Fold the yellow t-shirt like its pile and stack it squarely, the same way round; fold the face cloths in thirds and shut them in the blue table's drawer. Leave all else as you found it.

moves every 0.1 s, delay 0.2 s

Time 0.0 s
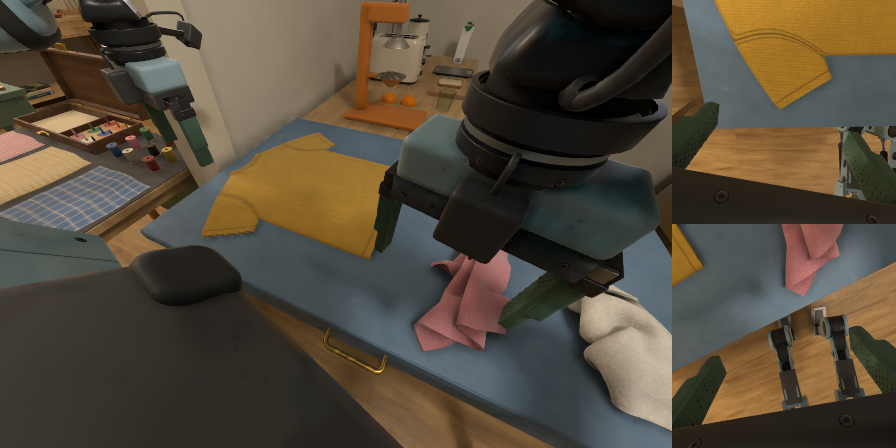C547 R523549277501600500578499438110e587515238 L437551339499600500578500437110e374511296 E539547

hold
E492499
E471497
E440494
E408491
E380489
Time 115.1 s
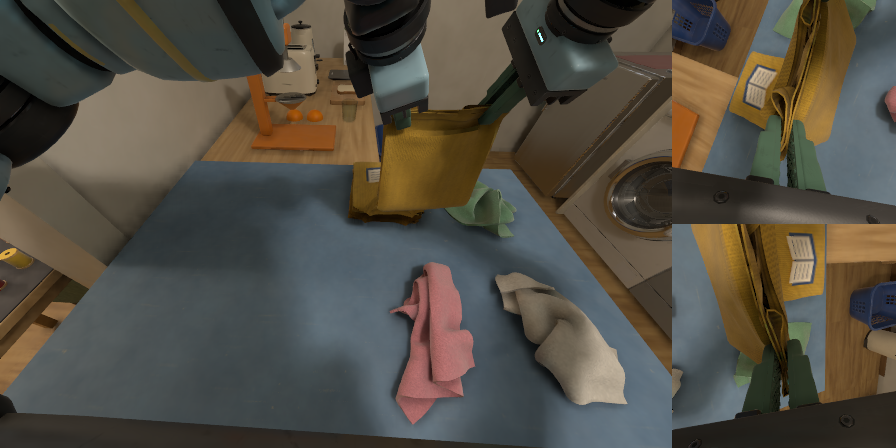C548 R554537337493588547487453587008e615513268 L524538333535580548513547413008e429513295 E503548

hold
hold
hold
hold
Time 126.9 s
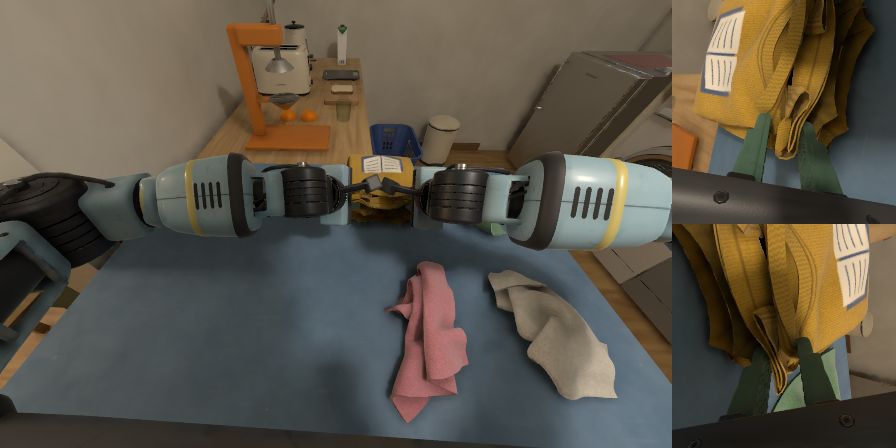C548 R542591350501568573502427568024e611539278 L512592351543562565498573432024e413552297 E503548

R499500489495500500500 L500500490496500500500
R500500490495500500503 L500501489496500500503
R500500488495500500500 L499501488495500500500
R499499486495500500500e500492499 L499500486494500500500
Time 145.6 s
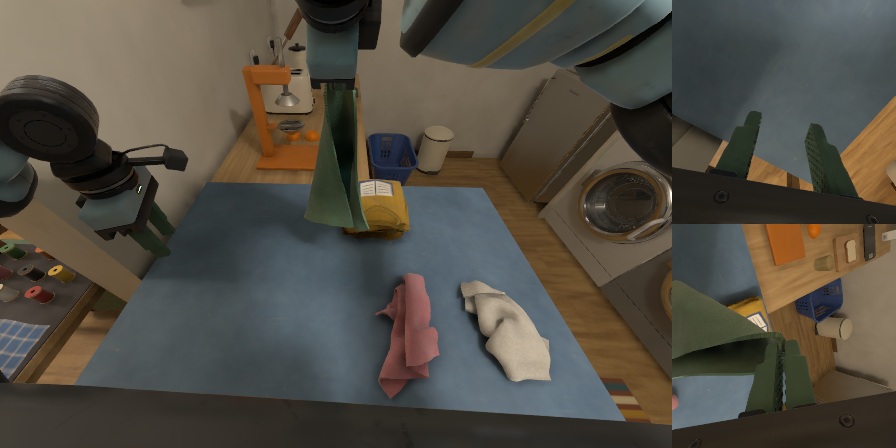C548 R499528344503571571502429571005e570514293 L425583311500600500530500405040e365542264 E503548

hold
hold
hold
hold
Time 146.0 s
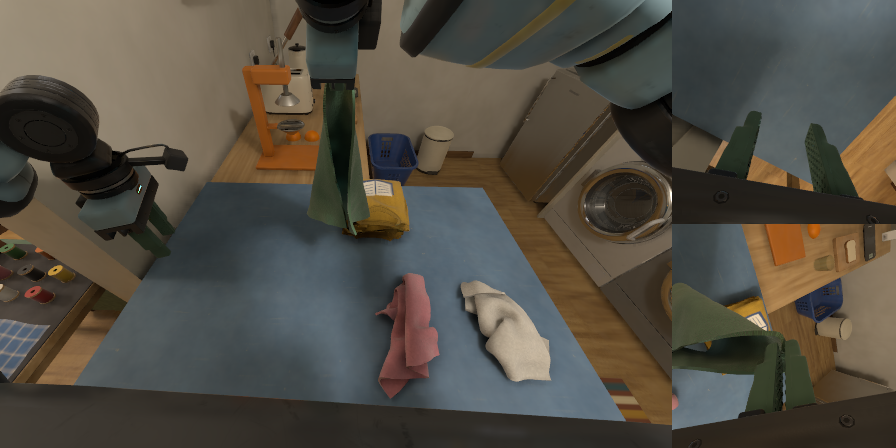C548 R499528344503571571503429571005e570514293 L425583311500600500530500405040e365542264 E503548

hold
hold
hold
hold
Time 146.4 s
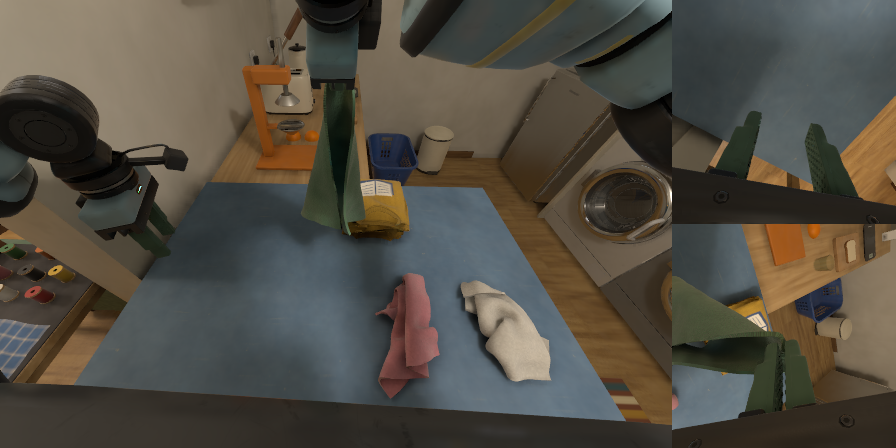C548 R499528344503571571503429571005e570514293 L425583311500600500530500405040e365542264 E503548

hold
hold
hold
hold
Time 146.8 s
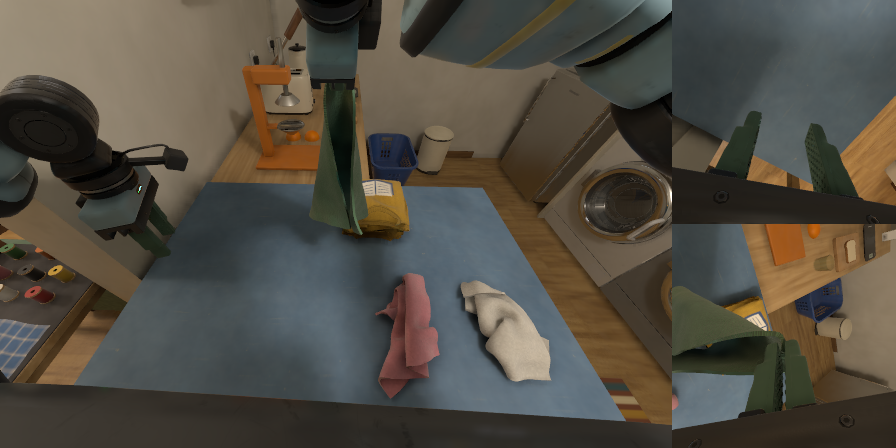C548 R499528344503571571502429571005e570514293 L425583311500600500530500405040e365542264 E503548

hold
hold
hold
hold
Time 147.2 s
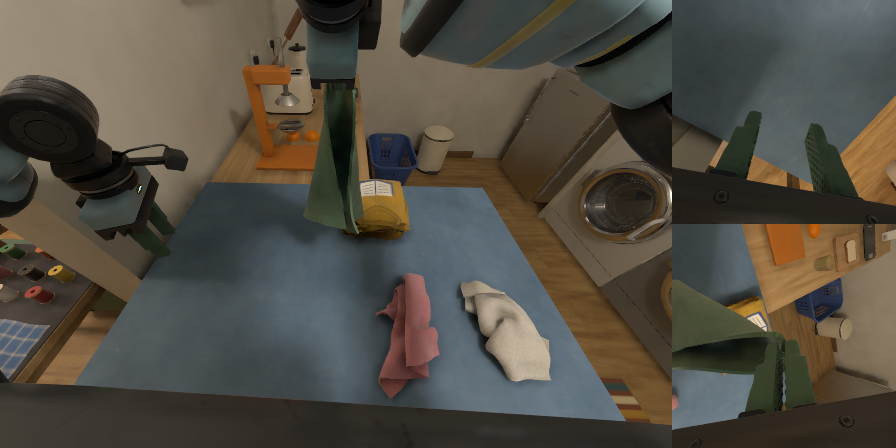C548 R499528344503571571502429571005e570514293 L425583311500600500530500405040e365542264 E503548

hold
hold
hold
hold
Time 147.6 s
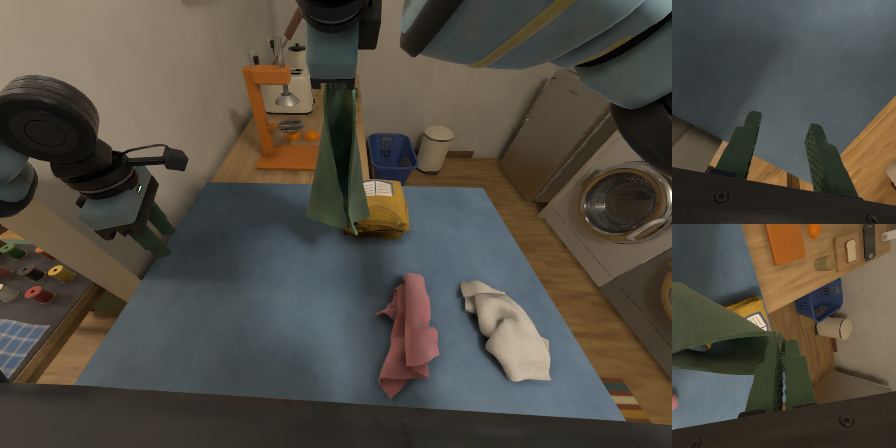C548 R499528344503571571502429571005e570514293 L425583311500600500530500405040e365542264 E503548

hold
hold
hold
hold
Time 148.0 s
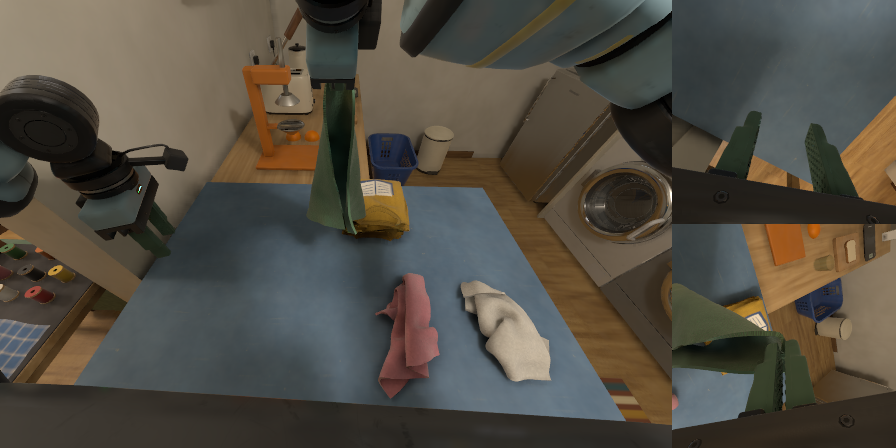C548 R499528344503571571502429571005e570514293 L425583311500600500530500405040e365542264 E503548

hold
hold
hold
hold
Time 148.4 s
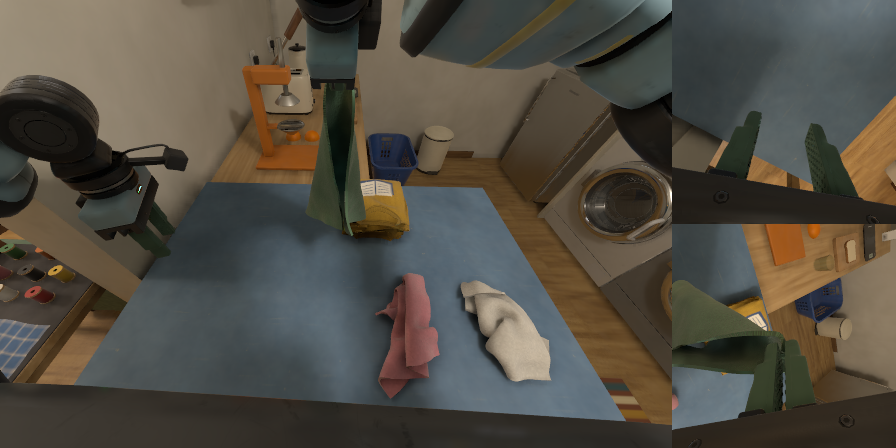C548 R499528344503571571502429571005e570514293 L425583311500600500530500405040e365542264 E503548

hold
hold
hold
hold
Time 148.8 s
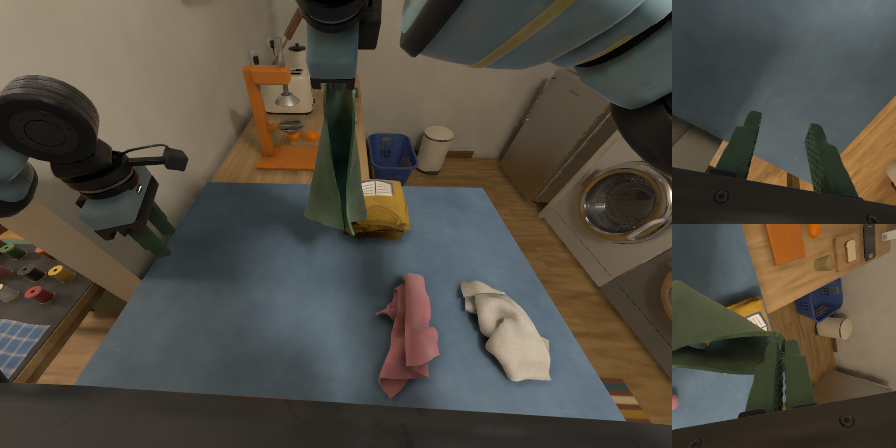C548 R499528344503571571502429571005e570514293 L425583311500600500530500405040e365542264 E503548

hold
hold
hold
hold
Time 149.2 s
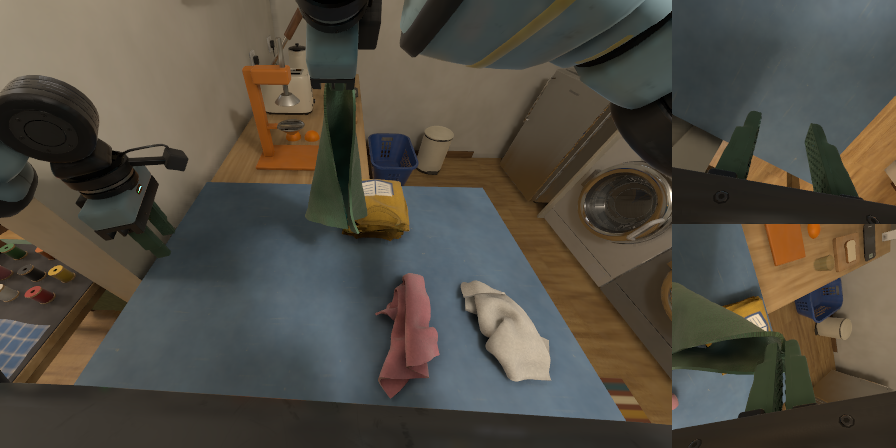C548 R499528344503571571502429571005e570514293 L425583311500600500530500405040e365542264 E503548

hold
hold
hold
hold
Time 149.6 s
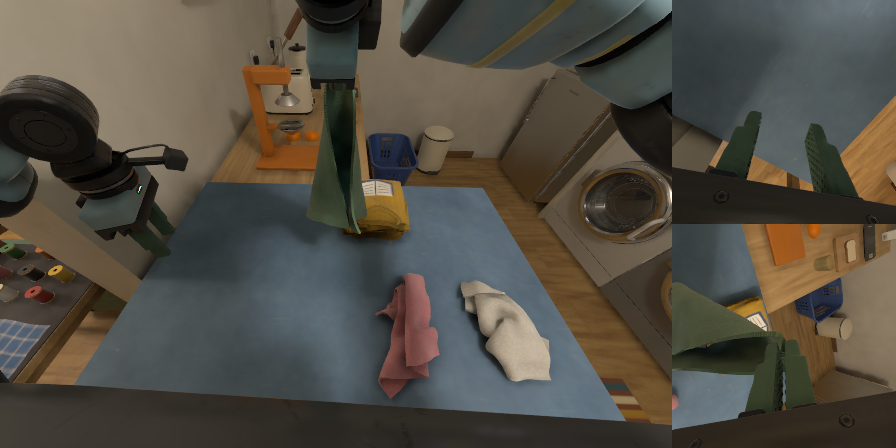C548 R499528344503571571502429571005e570514293 L425583311500600500530500405040e365542264 E503548

hold
hold
hold
hold
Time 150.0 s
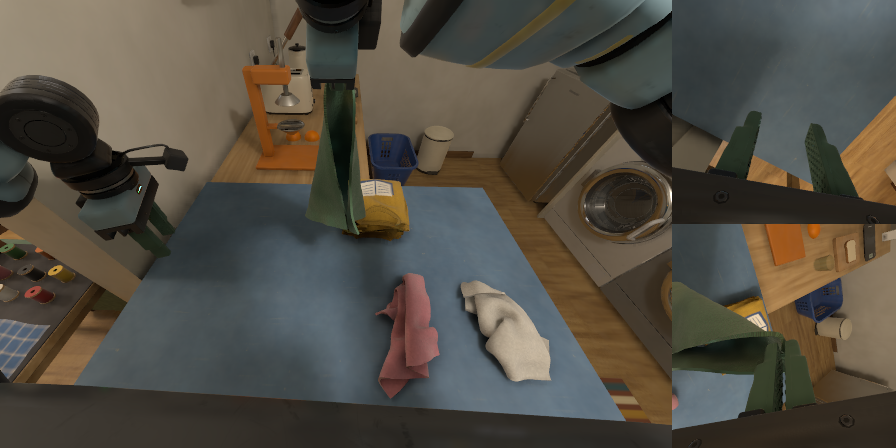C548 R499528344503571571502429571005e570514293 L425583311500600500530500405040e365542264 E503548

hold
hold
hold
hold
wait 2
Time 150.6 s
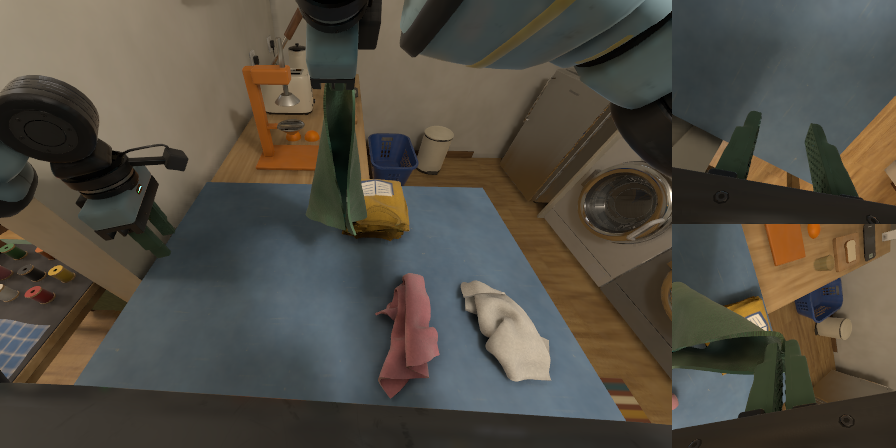C548 R499528344503571571502429571005e570514293 L425583311500600500530500405040e365542264 E503548

hold
hold
hold
B500501500
